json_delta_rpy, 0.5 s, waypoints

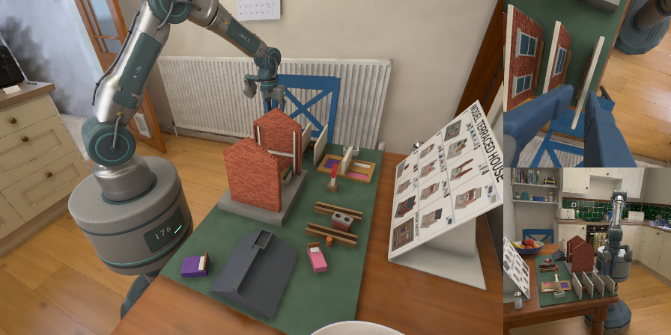R 229 546 868, 1 -1 -100, -99 -17 -1, 24. Base. Camera 774 -278 1341, -52 63 -57, 81 58 -9

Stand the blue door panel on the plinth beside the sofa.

{"arm": {"position": {"x": 1.8, "y": 1.3, "z": -41.3}}}
